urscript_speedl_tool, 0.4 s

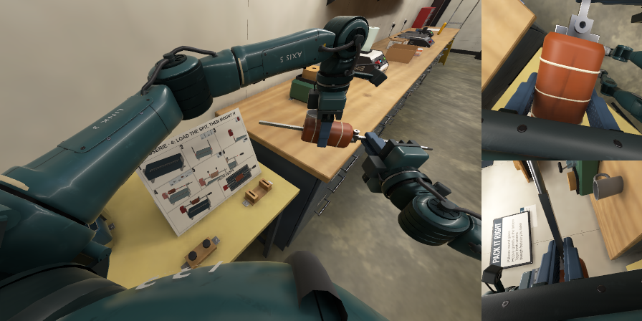R 312 258 340, 8 1 100, 0 100 -1, 8. L 211 266 373, 13 99 -4, -30 0 -95, 60. Base. Head 18 44. Camera 592, 0 69 72, 100 0 0

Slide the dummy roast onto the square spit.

speedl(in_tool([0.000, 0.000, 0.000, 0.00, 0.00, 0.00]), a=5) # right
rq_move(255) # right
speedl(in_tool([0.026, 0.001, 0.005, 0.00, 0.00, 0.00]), a=5) # left
rq_move(140) # left
set_base([0.000, 0.000, 0.000])
set_head([0.00, 0.00])
